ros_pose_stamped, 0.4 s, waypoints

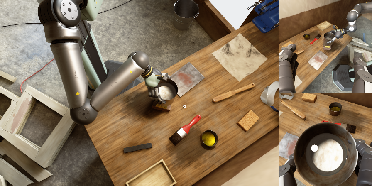R 490 -277 191, 64 -15 -75, -23 -97 -1, 104, tips 0 -60 146, 23 58 147, 0 62 147, -23 59 147. L 570 79 509, -7 -81 -58, -100 6 4, 126, tips 0 76 145, 23 -74 147, 0 -74 147, -23 -74 147. Camera 461 -633 1106, -9 32 -94, 97 24 -1
right_pose: {position: {x: 0.4904, y: -0.2770, z: 0.1915}, orientation: {x: 0.929, y: -0.109, z: 0.350, w: 0.037}}
right_gripper: {position: 0.1044}
right_thumb: {thumb_x: 0.0000, thumb_y: -0.0604, thumb_z: 0.1459}
right_index: {index_x: 0.0230, index_y: 0.0582, index_z: 0.1466}
right_middle: {middle_x: 0.0000, middle_y: 0.0617, middle_z: 0.1472}
right_ring: {ring_x: -0.0230, ring_y: 0.0589, ring_z: 0.1468}
left_pose: {position: {x: 0.5704, y: 0.0788, z: 0.5087}, orientation: {x: 0.618, y: -0.640, z: 0.300, w: 0.345}}
left_gripper: {position: 0.1261}
left_thumb: {thumb_x: 0.0000, thumb_y: 0.0757, thumb_z: 0.1449}
left_index: {index_x: 0.0230, index_y: -0.0741, index_z: 0.1465}
left_middle: {middle_x: 0.0000, middle_y: -0.0741, middle_z: 0.1465}
left_ring: {ring_x: -0.0230, ring_y: -0.0741, ring_z: 0.1465}

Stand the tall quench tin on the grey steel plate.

right_pose: {position: {x: 0.5656, y: -0.1518, z: 0.1700}, orientation: {x: 0.934, y: -0.018, z: 0.356, w: 0.003}}
right_gripper: {position: 0.0898}
right_thumb: {thumb_x: 0.0000, thumb_y: -0.0314, thumb_z: 0.1455}
right_index: {index_x: 0.0230, index_y: 0.0406, index_z: 0.1477}
right_middle: {middle_x: 0.0000, middle_y: 0.0450, middle_z: 0.1491}
right_ring: {ring_x: -0.0230, ring_y: 0.0411, ring_z: 0.1480}
left_pose: {position: {x: 0.5701, y: 0.0805, z: 0.5084}, orientation: {x: 0.618, y: -0.640, z: 0.301, w: 0.345}}
